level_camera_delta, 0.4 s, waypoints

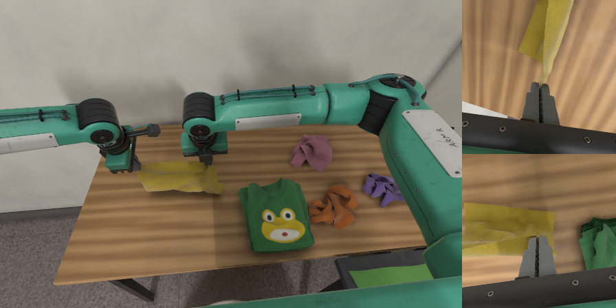R -66 492 405, -1 98 22, 100 -1 10, 2. L -269 494 387, -2 97 22, 10 22 -97, 2. Base. Head -6 49. Camera 1429, 0 75 66, 100 0 0

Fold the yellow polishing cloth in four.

R504530459493500500498 L504530459493501500501 B500500500
